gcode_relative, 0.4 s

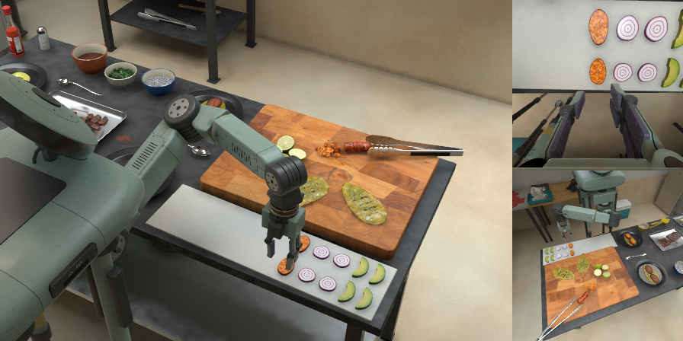R 411 -388 88, 0 0 -100, 0 -100 0, 42. Base. Camera -512 -810 1228, 67 36 -66, 48 -88 1

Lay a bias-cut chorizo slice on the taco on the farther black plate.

G91 G1 X10.5 Y0.2 Z-11.6 A0.1 B0.1 C-0.5 S42.1
